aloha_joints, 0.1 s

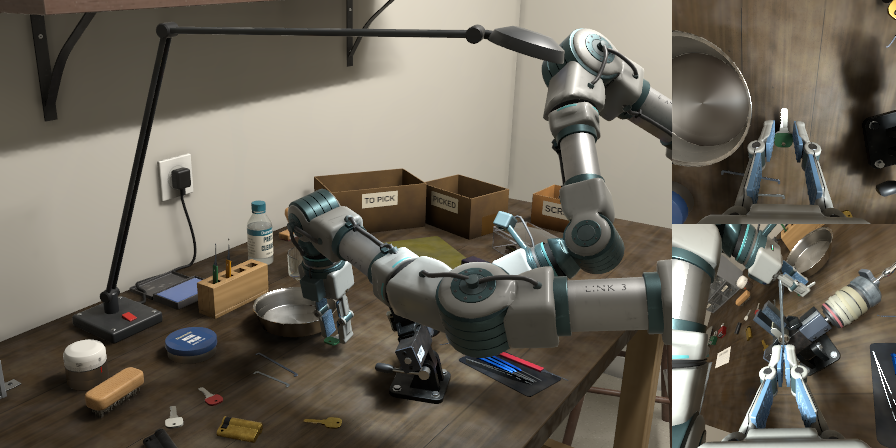R joints 130 -12 -116 116 -125 76 -4, 441 139 995, 84 15 -53, -24 -77 -59, 1. L joints 81 12 -62 50 77 -96 -70, 645 85 899, -6 -23 -97, -97 25 0, 23. Torso joints 307. Base. Camera 225 1112 1471, 36 -87 -33, -93 -37 -1
[1.422, 0.209, -1.084, 0.867, 1.335, -1.669, -1.228, 0.24, 2.275, -0.217, -2.031, 2.022, -2.184, 1.320, -0.077, 0.01, 0.307, 0.000, 0.000, 0.000]

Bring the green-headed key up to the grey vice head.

[1.427, 0.207, -1.083, 0.860, 1.336, -1.672, -1.231, 0.18, 2.274, -0.217, -2.031, 2.021, -2.185, 1.319, -0.076, 0.00, 0.307, 0.000, 0.000, 0.000]
